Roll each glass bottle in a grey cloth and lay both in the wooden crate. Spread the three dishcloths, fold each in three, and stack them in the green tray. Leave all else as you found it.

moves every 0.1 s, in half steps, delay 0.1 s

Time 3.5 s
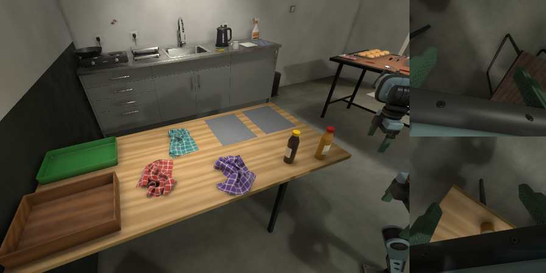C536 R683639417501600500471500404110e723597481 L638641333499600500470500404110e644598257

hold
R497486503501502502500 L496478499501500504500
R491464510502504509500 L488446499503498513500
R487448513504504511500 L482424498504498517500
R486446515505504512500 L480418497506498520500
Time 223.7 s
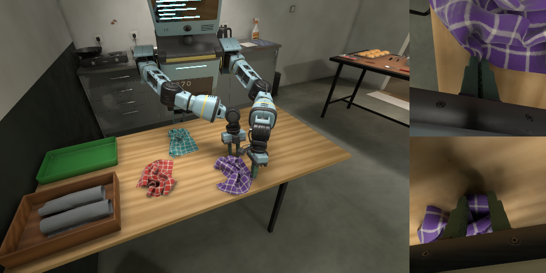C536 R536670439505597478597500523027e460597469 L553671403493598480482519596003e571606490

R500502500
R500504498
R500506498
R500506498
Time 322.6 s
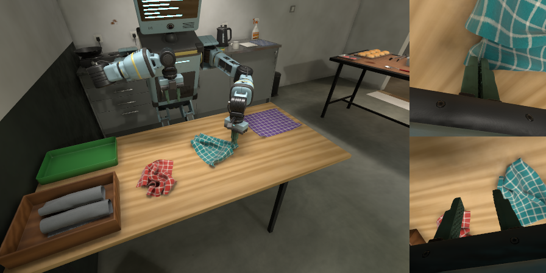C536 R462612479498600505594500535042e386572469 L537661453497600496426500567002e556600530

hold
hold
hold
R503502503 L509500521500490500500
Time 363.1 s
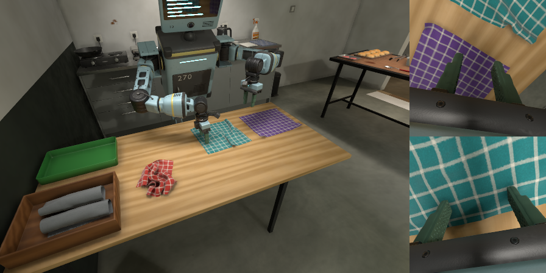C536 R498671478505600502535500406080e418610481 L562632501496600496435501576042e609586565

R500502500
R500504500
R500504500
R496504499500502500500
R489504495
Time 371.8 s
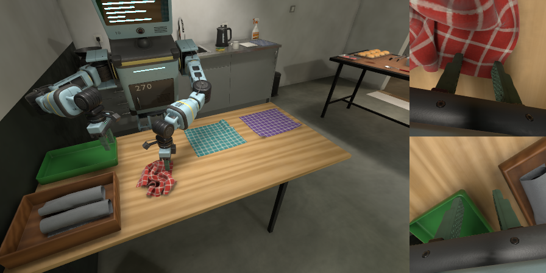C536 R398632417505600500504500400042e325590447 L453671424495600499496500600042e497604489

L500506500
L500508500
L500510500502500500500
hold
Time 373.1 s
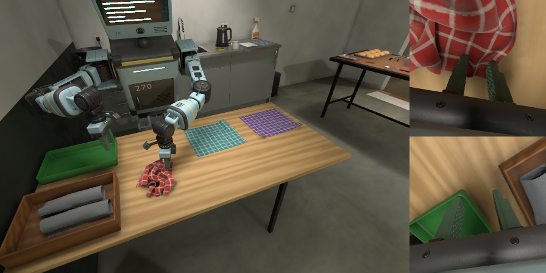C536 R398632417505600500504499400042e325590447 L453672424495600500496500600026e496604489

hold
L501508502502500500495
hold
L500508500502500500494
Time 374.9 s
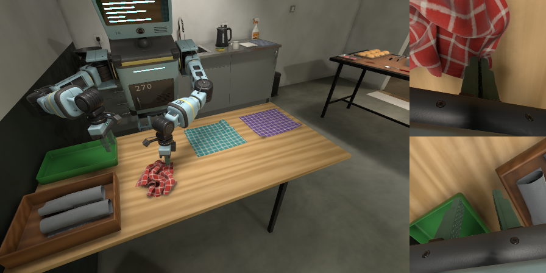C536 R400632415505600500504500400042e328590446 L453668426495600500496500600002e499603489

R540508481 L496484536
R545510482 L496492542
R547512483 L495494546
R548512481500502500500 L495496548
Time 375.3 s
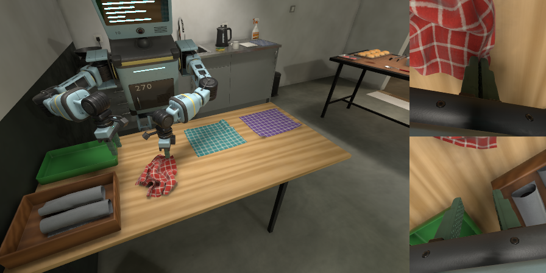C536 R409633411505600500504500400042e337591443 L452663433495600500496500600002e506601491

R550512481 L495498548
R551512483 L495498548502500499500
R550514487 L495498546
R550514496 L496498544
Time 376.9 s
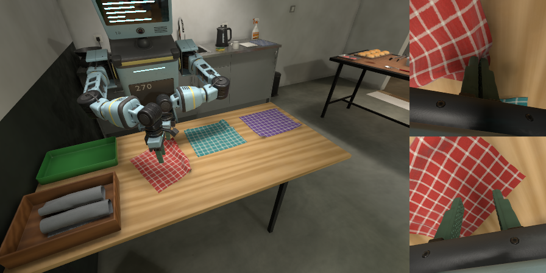C536 R454647412505600500503500400042e382595444 L448662468495600501496499600002e521604500

hold
hold
hold
hold
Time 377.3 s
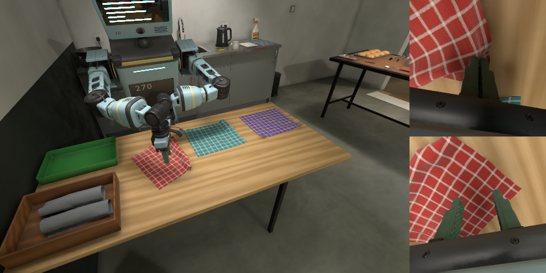C536 R459648413505600500503500400042e386595446 L447662471495600501496499600002e522604500

R484496500500494500500 L492500506500496500500
R467492500500490500500 L485502513500490500500
R457492498500488500500 L480502514500488500500
R459492498500488500500 L482502514500490500500
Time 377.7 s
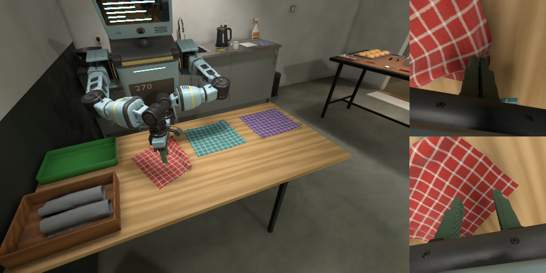C536 R455647413505600500507500400042e382595445 L446662473495600501493499600002e521605500

R461492499500488500500 L484502515500490500500
R463492499500488500500 L482502514500488500500
R461492499502488500500 L480502514500488500500
R461492501502488500500 L480504514500488500500
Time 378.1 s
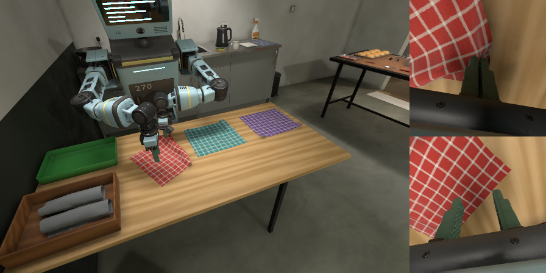C536 R447646412505600500516499401042e373595442 L442663476495600500485499599002e519606499

R460492503500488500500 L483506510500488500500
R459494507500486500500 L482506508500488500500
R459494509500486500500 L480506506500488500500
R461494509500486500500 L480506506500488498500
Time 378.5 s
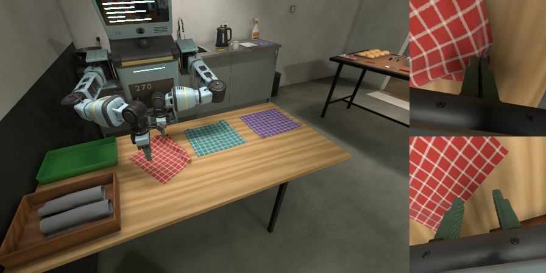C536 R438644413505600501526500403042e364594441 L438664478495600500476499597002e516608498

R461494509502484500500 L480506506500488498500
R460496511502484500500 L478506505500488500500
R458496511500486500500 L481508504500488502500
R461496509500486500500 L483508504500490500500
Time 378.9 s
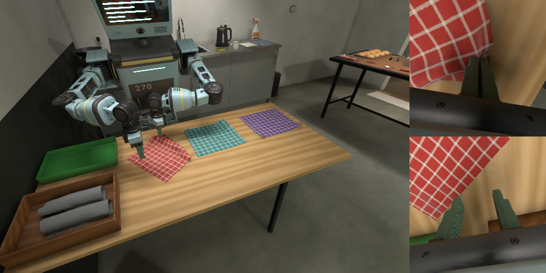C536 R429643415505600502536500407042e354594441 L433665479496600499467499594002e511610497

R476496507 L487504503500494500500
hold
hold
hold
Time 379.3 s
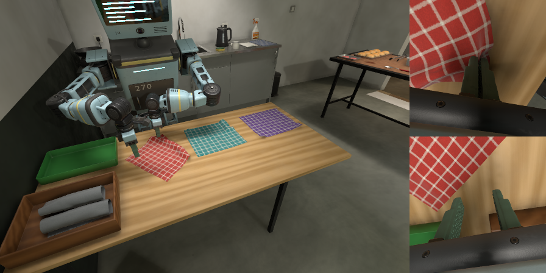C536 R424642417505600502542500409042e349594441 L430666480495600499463499593002e509612496

hold
R495504505500500500488 L500500502500500500533
R489508510 L500502502
R485510513
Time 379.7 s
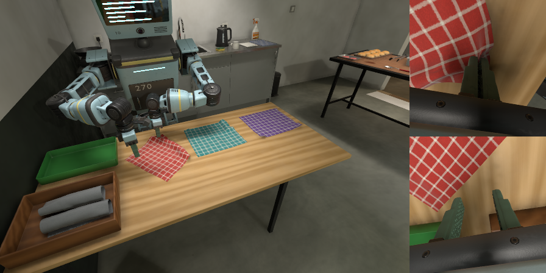C536 R424642417505600502542500409035e348594441 L431666480495600499463499593009e509612496

R485508513 L500502502
R487508513 L500502502
R487508513 L500504502
R486510515 L500504502
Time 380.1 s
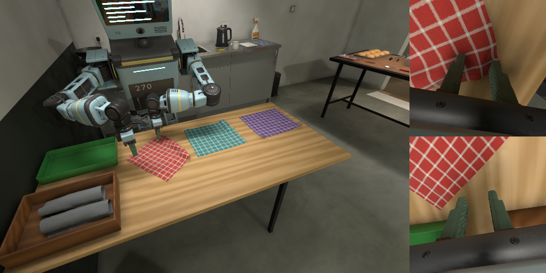C536 R421644420505600502542500409030e344596442 L431666480495600499463499593035e509612496

R487510513 L499502504
R490506508
hold
hold
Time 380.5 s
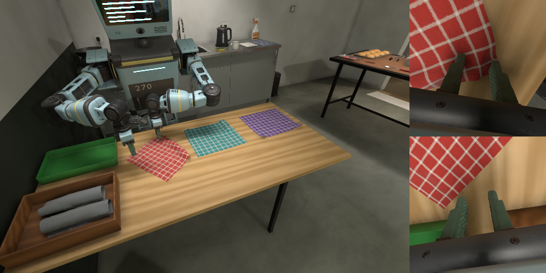C536 R418646422505600502542500409030e341597443 L430667481495600499463499593035e509612496

hold
R488512516500500500492 L504474499500502500500
R474524531 L511448498500504500500
R466530537 L513436499500504500500
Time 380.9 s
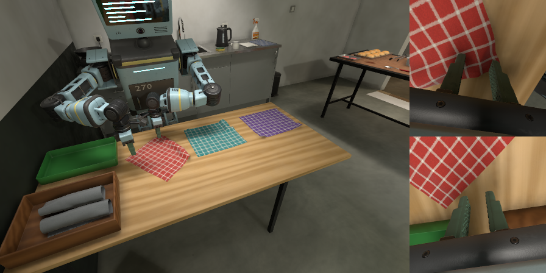C536 R416647424505600502542500409022e340597443 L431663481495600499464499593035e510611496

R468530538 L515438497500504500507
R475536535 L525436491
R480542534 L532434485
R481544535 L540432481
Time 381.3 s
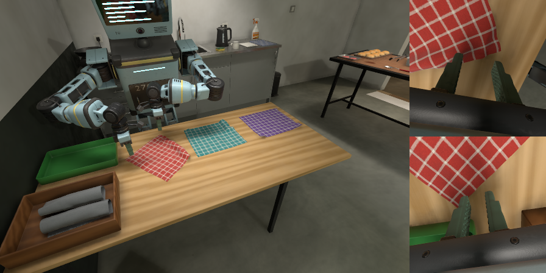C536 R410655432505600502542500409022e332601446 L435649479495600499466499594042e513604495

R484544533 L540432481
R484544533 L540432481
R484542531 L538434480
R489536520 L533438481
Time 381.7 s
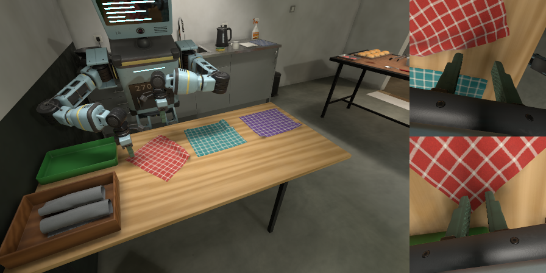C536 R406665440505600502542500409022e327606450 L445633475495600499466499594042e521593497

R496528507 L527442484e517444506
R500522500 L525444483e519432509
R500520500 L523446483e513446507
R500514500 L513468491
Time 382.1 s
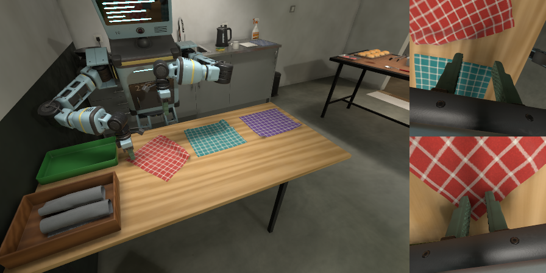C536 R405670441505600502542500409022e326608451 L450622471495600499466499594042e524584498

hold
L500498500
hold
R500500500
R500502500
R500504500
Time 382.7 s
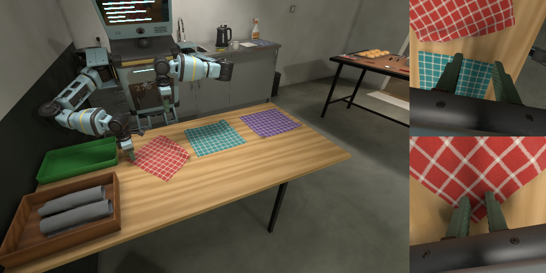C536 R406671441505600502542500409022e326609451 L451619471495600499466499594042e524581499

R500504500
R500504498500498502500
R505504489500490502500
R508504477500484500500
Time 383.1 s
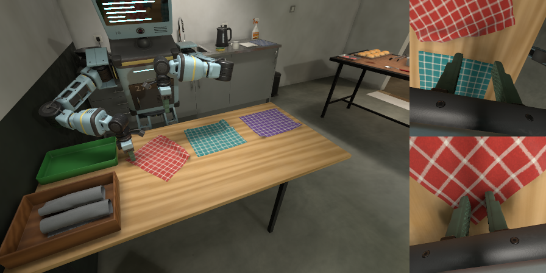C536 R406672441505600502543500410022e327609451 L451619471495600499466499594042e524581499

R510504474500480500500
R511504472500480500500
R511504472500480500500
R511504472500480500500
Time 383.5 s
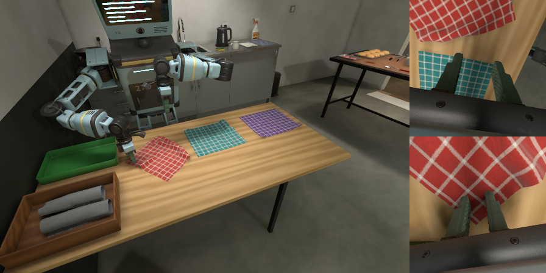C536 R408672436504600503554500416022e330608449 L451619471495600499466499594042e524581499

R511504472500478500500
R511504472500478500500
R511504472500480500500
R511504472500480500500
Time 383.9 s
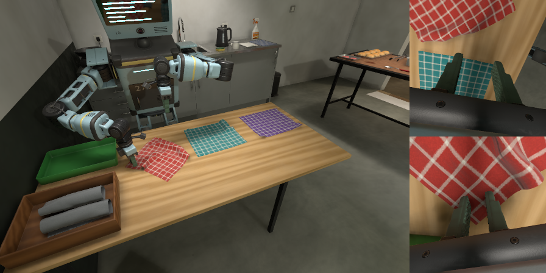C536 R410672430504600504566500425022e334608448 L451619471495600499466499594042e524581499

R509504471498480500500
R511504472498480500500
R511504472500478500500
R511504472500478500500
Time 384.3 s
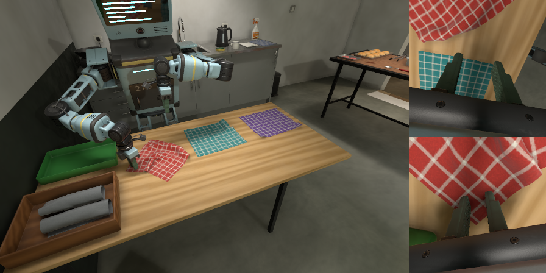C536 R412672424503600504577500436022e338607446 L451619471495600499466499594042e524581499

R511504472500480500500
R511504472500480500500
R511504472500480500500
R509504469500480500500
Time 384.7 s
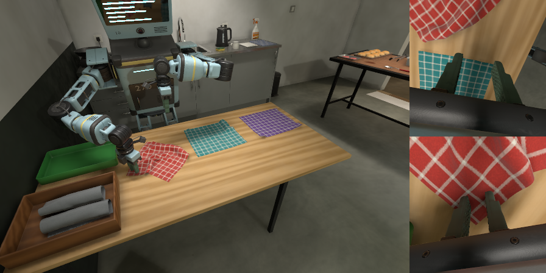C536 R415672419502600505586500448022e342607445 L451619471495600499466499594042e524581499

R509504471500480500500
R511504472500478500500
R511504472500478500500
R511504472500480500500
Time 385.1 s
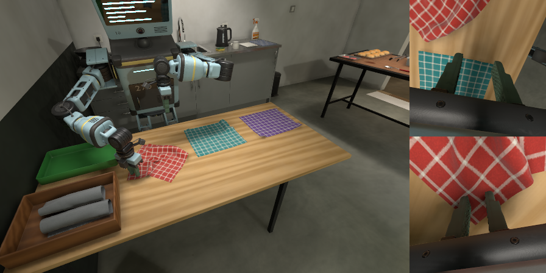C536 R417672412502600505592500462022e347606444 L451619471495600499466499594042e524581499

R511504472498480500500
R510504474498480500500
R506504483500488500500
hold
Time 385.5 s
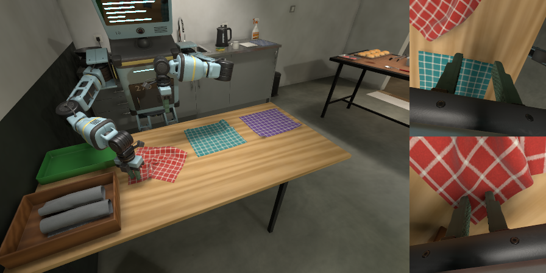C536 R419672407501600505597500476022e353605443 L451619471495600499466499594042e524581499

hold
hold
R500490500 L506508477500490500500
R500476502 L511514455500482500500
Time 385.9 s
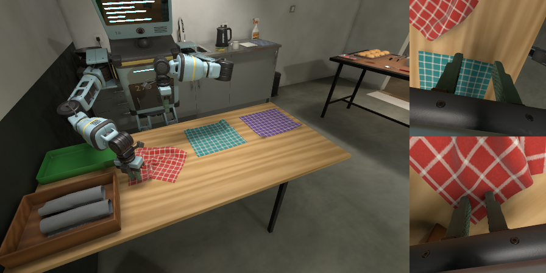C536 R419672406501600505597500477022e354605443 L451619470495600499465499594042e524581499

R500466502 L511518445500478500500
R498464501 L511518445498476500500
R495464505 L511518447498476500500
R491468510500498500520 L509520447498476500500
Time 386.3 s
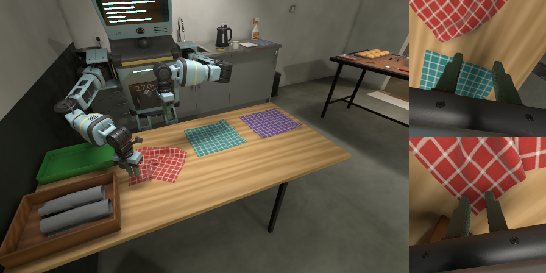C536 R419665406501600505597500477022e352602443 L454623459496600498450500586042e523582498

R484470515500488500500 L505526444500474500500
R477470519500480500500 L504530441500472500500
R469470526500476500500 L500534438498470500500
R466470529502474500500 L500536438498468500500
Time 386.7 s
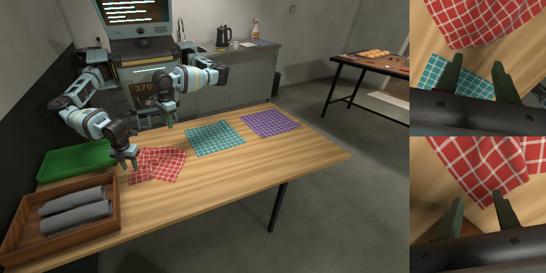C536 R415658410501600505599500487042e347599442 L455629446496600497433499575042e519584495

R466470529502474500500 L500536438500468500500
R466470529500474500500 L500536438500470500500
R464470529500474500500 L500536438498470500500
R464472529500474500500 L498536438498468500500
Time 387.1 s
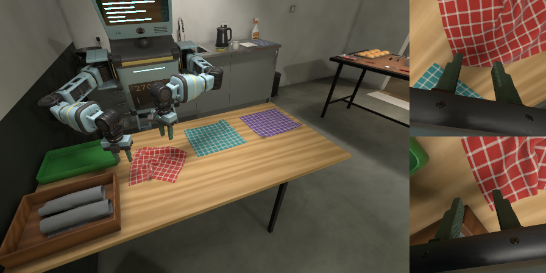C536 R407651416500600505600500507042e337596444 L455637433497600497418500557042e511588491

R464472529502476500500 L498536438498468500500
R466472529502476500500 L500536438498470500500
R466470529500474500500 L501536436500470500500
R469472528500476502500 L500534440500472500500
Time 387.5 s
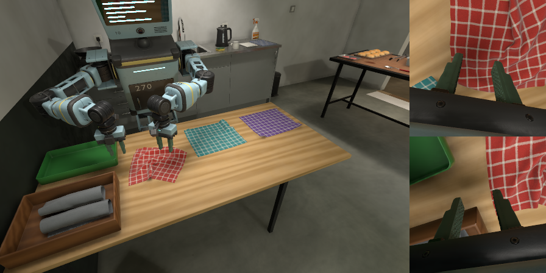C536 R400645422499600505597500526042e329593446 L455644420498600496407500536042e500590487

R479484518500486500500 L498522465498482500500
R492494506502494500500 L499508487
hold
hold
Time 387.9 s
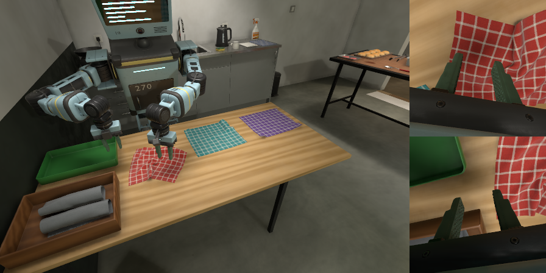C536 R396642425498600505594500535042e324591448 L455648414499600495403500526042e490592485

B501500500
B509500500
B523501499
B533501498
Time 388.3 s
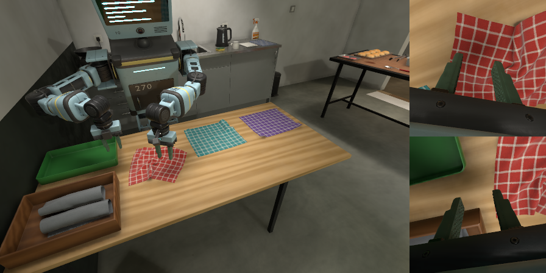C536 R397642424498600505594500535042e325591447 L455647412499600494403500526042e491592484

B532500498
B519500499
hold
hold
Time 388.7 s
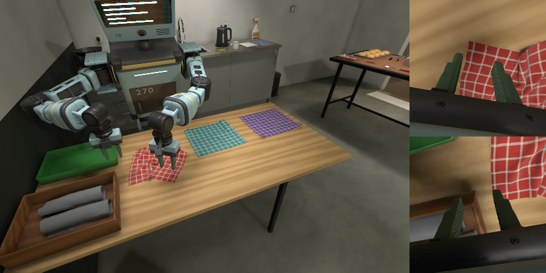C536 R401643411498600506594500534042e328591436 L459649399499600496404500526042e495592472

hold
hold
hold
hold
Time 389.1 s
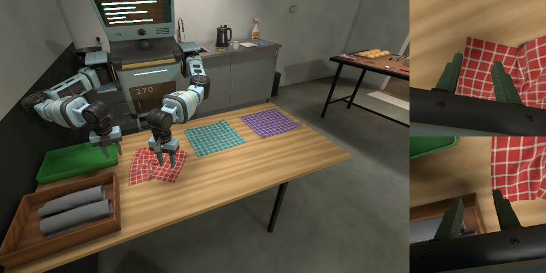C536 R400642413498600505594500534042e328591436 L459648401499600495404500526042e495592473

hold
L497526505
L494554507
L493566511
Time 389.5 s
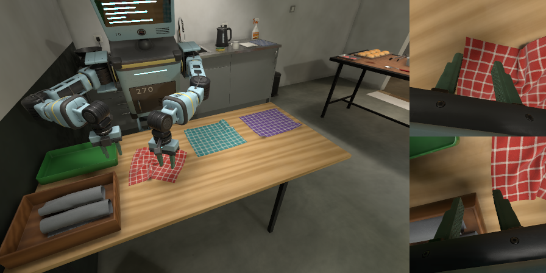C536 R400642414498600505594500534042e328591436 L458652402499600495404500527042e495593473

L493562511
L493562513
L493560511
L495546505
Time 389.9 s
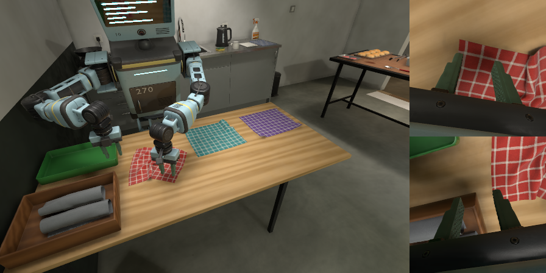C536 R400642414498600505594500534042e328591436 L457665404499600495404500527042e495600474

L498530501
L500512500
L500504500
hold
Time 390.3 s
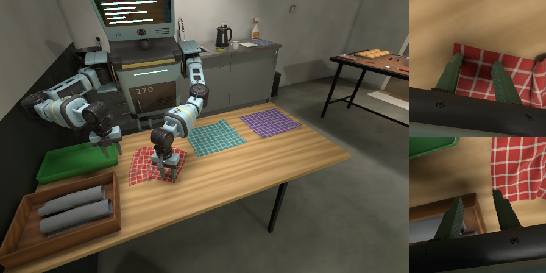C536 R400642413498600505594500534042e328591436 L456671405499600495404500527042e493603475

L500500500
hold
L500502500
L500506500
L500510500
L500510500
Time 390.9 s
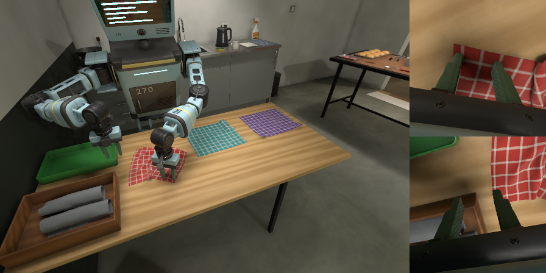C536 R400642413498600505594500534042e328591436 L456672405499600495404500527042e493604475

hold
L500510500500500502494
hold
L500508500
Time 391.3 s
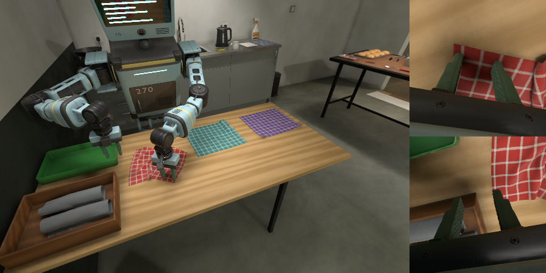C536 R400642414498600505594500534042e328591436 L456672405499600494404501527036e493604475

hold
L500508500502500500495
hold
L500508500500500502494
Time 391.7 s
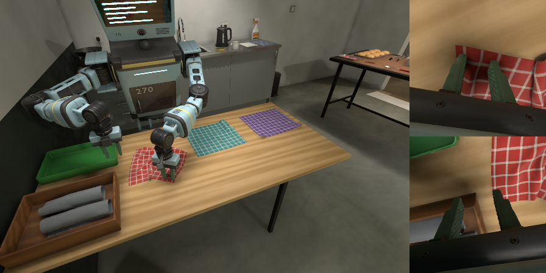C536 R400642414498600505594500534042e328591436 L456672405499600495404501527031e493604475

L500508500500500502500
L500508502500500502495
hold
L498508501502500500494
